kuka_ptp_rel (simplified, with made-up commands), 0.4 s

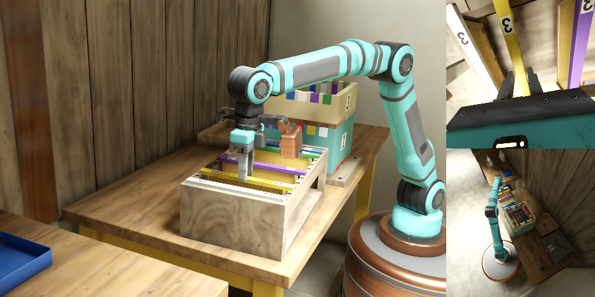R joints -42 27 69 0 83 -119, 702 581 164, 0 0 -100, -33 -94 0, 27. Camera 673 1708 609, 7 -94 -32, -100 -9 3

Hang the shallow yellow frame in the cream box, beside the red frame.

PTP_REL {A1 0.03, A2 0.06, A3 0.45, A4 -0.01, A5 -0.45, A6 -0.03}
GRIP(0.2)
